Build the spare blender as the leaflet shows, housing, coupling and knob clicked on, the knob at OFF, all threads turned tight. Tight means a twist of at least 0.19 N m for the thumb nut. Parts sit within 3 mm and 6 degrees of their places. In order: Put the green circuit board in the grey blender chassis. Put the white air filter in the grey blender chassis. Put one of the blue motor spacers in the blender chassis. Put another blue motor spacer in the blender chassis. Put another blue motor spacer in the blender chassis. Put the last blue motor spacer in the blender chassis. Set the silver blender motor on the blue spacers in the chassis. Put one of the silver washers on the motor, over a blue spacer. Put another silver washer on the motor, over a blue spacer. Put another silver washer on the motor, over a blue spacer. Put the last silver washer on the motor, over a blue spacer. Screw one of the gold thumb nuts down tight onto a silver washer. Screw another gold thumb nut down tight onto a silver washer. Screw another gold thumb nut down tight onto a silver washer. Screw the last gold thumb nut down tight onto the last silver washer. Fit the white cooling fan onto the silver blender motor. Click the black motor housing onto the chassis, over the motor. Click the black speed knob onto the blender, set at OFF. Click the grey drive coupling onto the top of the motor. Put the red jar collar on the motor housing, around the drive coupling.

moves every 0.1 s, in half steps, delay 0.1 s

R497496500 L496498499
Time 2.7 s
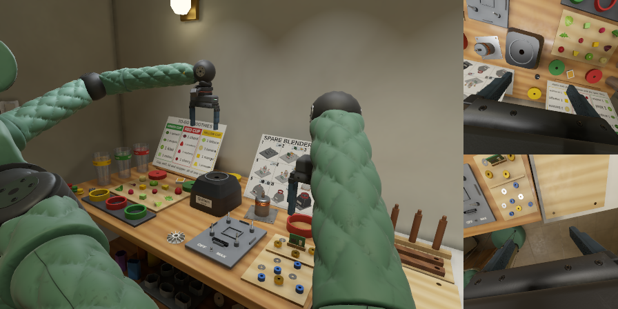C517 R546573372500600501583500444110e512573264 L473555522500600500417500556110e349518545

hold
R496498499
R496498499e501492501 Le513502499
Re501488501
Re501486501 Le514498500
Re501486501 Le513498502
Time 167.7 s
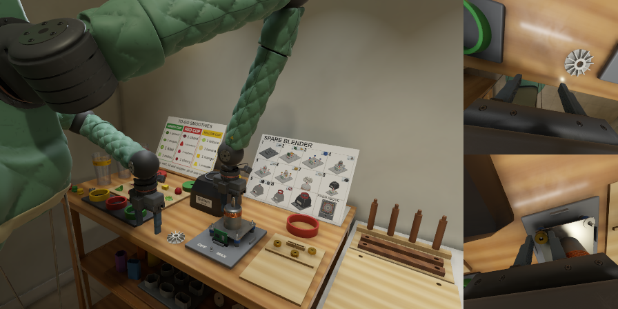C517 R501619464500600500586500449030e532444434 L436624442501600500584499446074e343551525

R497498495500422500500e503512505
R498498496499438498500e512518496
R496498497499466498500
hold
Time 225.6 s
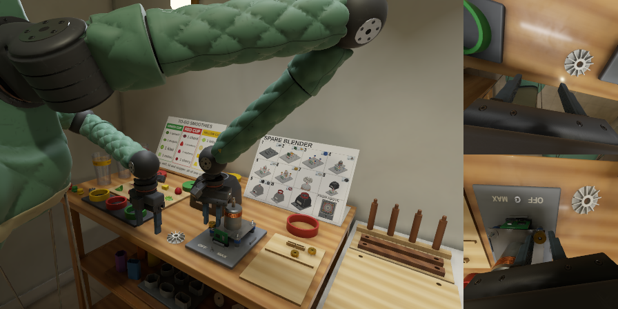C517 R488619444500600500402500521030e556471394 L436624442500600500584499446074e343551525

R497496499500398500500
R499496498500396500500e442436612
R497498499500386500500e424430634
R496498497499382498500e413436639
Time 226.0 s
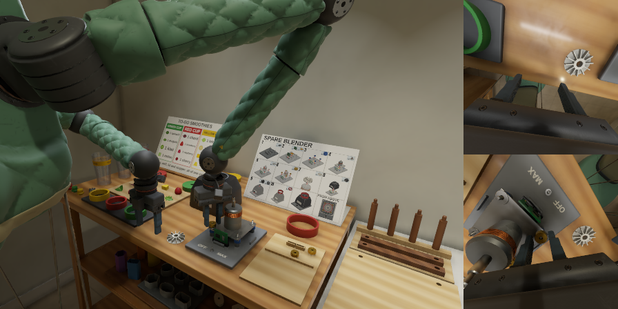C517 R488619444500600500416500446030e547457413 L436624442500600500584499446074e343551525

R496496497499382498500e408448630
R496496497500382500500e428464598
R498498496500392500500e457484557
R500498496500394500500e478496531
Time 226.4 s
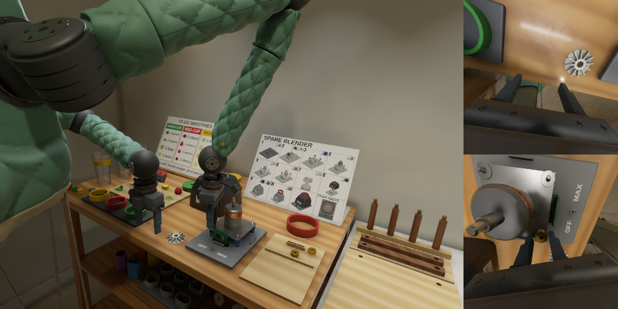C517 R487619444500600500486500401030e532446435 L436624442501600500584499446074e343551525

R500498496500396500500e492500515
R499496498500398500500e488500517
R497496499499396498500e487500520
R496496500499394498500e490502516
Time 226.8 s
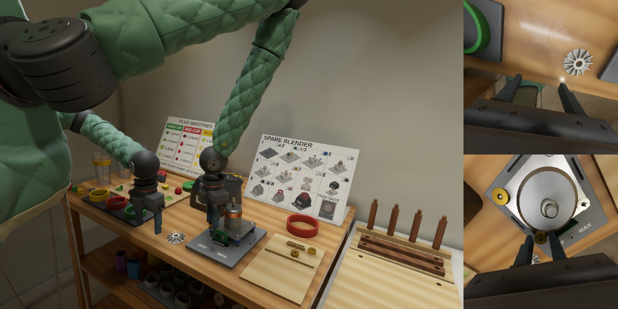C517 R488619443500600500558500419030e531446437 L436624442500600500584500446074e344551525

R495498498500396500500e487500520
R496498497500396500500e488500517
R498498496500394500500e486500521
R499496498500394500500e488500517
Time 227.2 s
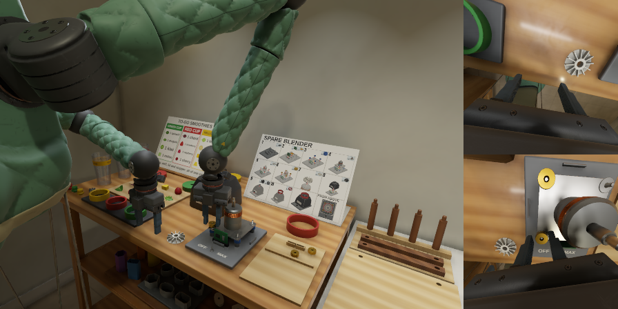C517 R487619444500600500598500481030e530446438 L436624442501600500584499446074e343551525

R499496498499394498500e493502512
R497498499499394498500e489502519
R496498497500396500500e485500523
R497498499500394500500e480496528
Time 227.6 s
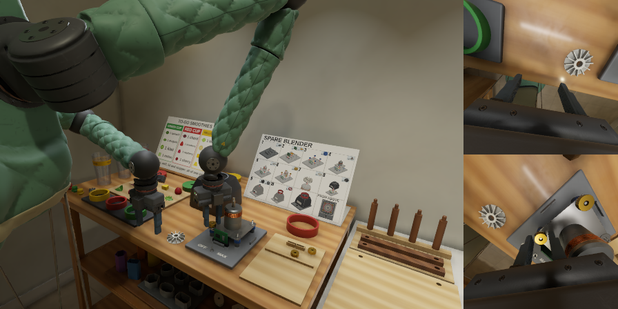C517 R488619443500600500584500555030e530446438 L436624442500600500584499446074e343551525

R496496497500396500500e469492540
R496496497500404500496e469494540
R497496499500420500500e479498526
R499498498500444500500e487500518
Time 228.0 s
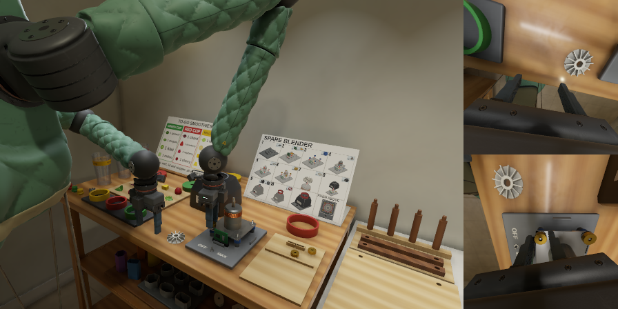C517 R487619444500600500526500596030e527444442 L436624442501600500584499446074e343551525

R500498496500476500500
hold
hold
hold
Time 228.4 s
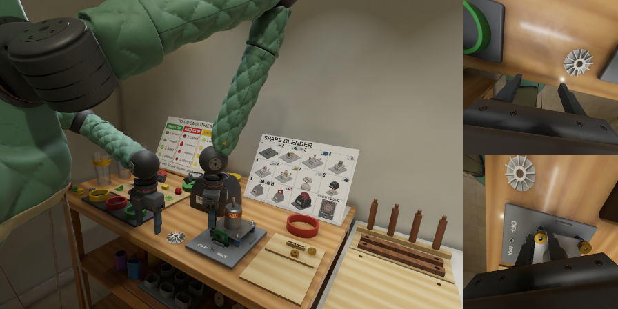C517 R488619443500600500509500600026e526444443 L436624442500600500584499446074e344551525

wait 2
R497498499502526499489e527516473
R497498499502554499500e552526443
R498498496500584500500
R499496498500606500500
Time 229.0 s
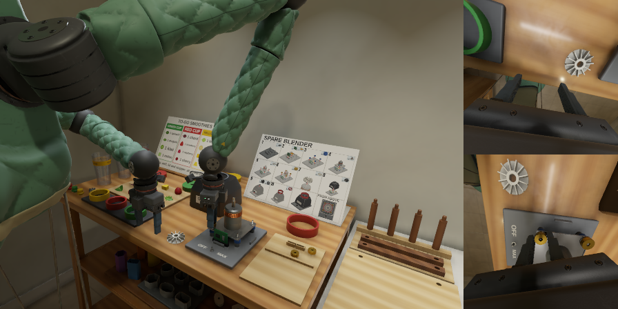C517 R487619443500600500528500596024e533447435 L436624442501600500584499446074e344551525

R499496498500616500500
R499496498500616500492
R497496499500612500500e550562413
R497496499500602500500
